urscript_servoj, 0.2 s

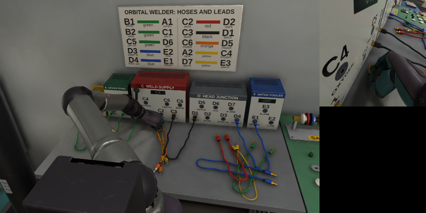R joints -44 80 -48 63 5 45 126, 712 95 1, 41 0 -91, 1 -100 0, 0, tips 18 37 106, 19 51 107, 7 44 69, -10 40 61, -21 39 55. Torso joints 686. Base. Camera -317 -161 761, 83 19 -53, 19 -98 -5
servoj([-0.7599, 1.3945, -0.8330, 1.0916, 0.0885, 0.7796, 2.1939])
rq_move(255)
set_thumb([0.018, 0.037, 0.106])
set_index([0.019, 0.051, 0.107])
set_middle([0.007, 0.044, 0.069])
set_ring([-0.010, 0.040, 0.061])
set_little([-0.021, 0.039, 0.055])
set_torso([0.686])
set_base([0.000, 0.000, 0.0000])

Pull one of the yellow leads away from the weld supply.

servoj([-0.7694, 1.3430, -0.8416, 1.1195, 0.0809, 0.7946, 2.1678])
rq_move(253)
set_thumb([0.018, 0.041, 0.104])
set_index([0.020, 0.047, 0.105])
set_middle([0.007, 0.044, 0.066])
set_ring([-0.010, 0.040, 0.059])
set_little([-0.021, 0.040, 0.054])
set_base([0.000, 0.000, -0.0006])
